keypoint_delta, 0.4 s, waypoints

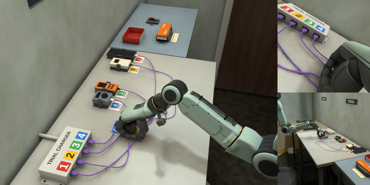R -27 766 694, -10 99 -10, -94 -7 32, 0, tips 23 47 130, 26 63 132, 8 52 84, -13 48 75. Base. Camera 1620, 0 62 78, 100 -1 0

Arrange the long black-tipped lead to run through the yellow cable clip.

R499500479505501501496501502t500509494i501491494m500500493r500501495 B500500500
